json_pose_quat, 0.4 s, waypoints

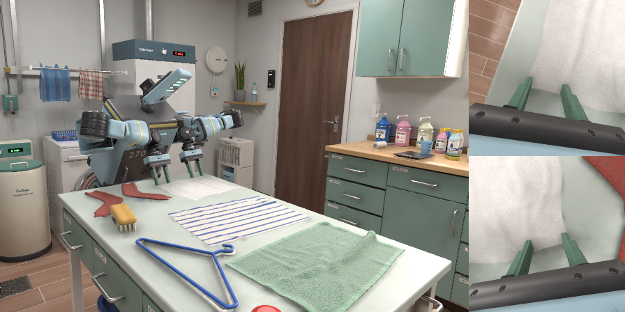R 397 -97 876, 42 -1 -91, 0 -100 1, 50. L 402 101 878, 43 1 -90, 0 -100 -1, 50. Base. Camera 1631 -963 1300, -66 72 -20, 73 68 3
{"right": {"position": [0.397, -0.097, 0.876], "rotation": [0.004, 0.976, 0.000, 0.218], "gripper": 0.050}, "left": {"position": [0.402, 0.101, 0.878], "rotation": [0.006, -0.975, 0.002, -0.221], "gripper": 0.050}, "base": [0.000, 0.000, 0.000]}

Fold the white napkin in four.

{"right": {"position": [0.397, -0.097, 0.874]}, "left": {"position": [0.402, 0.101, 0.874], "rotation": [0.006, -0.975, 0.002, -0.220]}}
